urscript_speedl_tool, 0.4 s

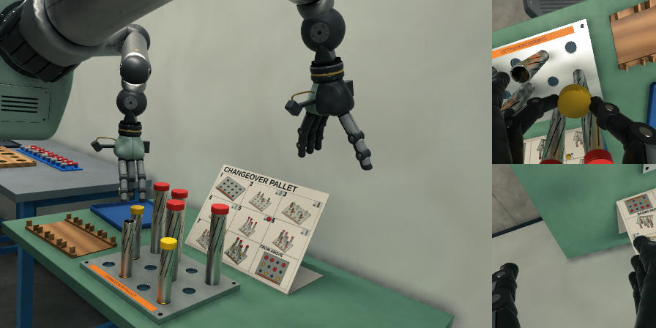R 188 98 781, 29 94 20, -56 0 83, 126, tips 0 -75 145, 23 74 147, 0 74 147, -23 74 147. L -291 295 1062, 0 100 2, -48 -2 88, 30, tips 0 25 144, 23 -78 145, 0 -23 145, -23 -77 145. Base. Camera 524, 2 18 98, 99 -12 0

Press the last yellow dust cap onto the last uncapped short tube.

speedl(in_tool([0.000, 0.000, 0.000, 0.00, 0.00, 0.00]), a=5) # right
rq_move(0) # right
set_thumb([0.000, 0.000, 0.000]) # right
set_index([0.000, 0.000, 0.000]) # right
set_middle([0.000, 0.000, 0.000]) # right
set_ring([0.000, 0.000, 0.000]) # right
speedl(in_tool([0.017, -0.177, -0.001, 0.01, 0.00, 0.00]), a=5) # left
rq_move(224) # left
set_thumb([0.000, 0.000, 0.000]) # left
set_index([0.000, 0.000, 0.000]) # left
set_middle([0.000, 0.000, 0.000]) # left
set_ring([0.000, 0.000, 0.000]) # left
set_base([0.000, 0.000, 0.000])
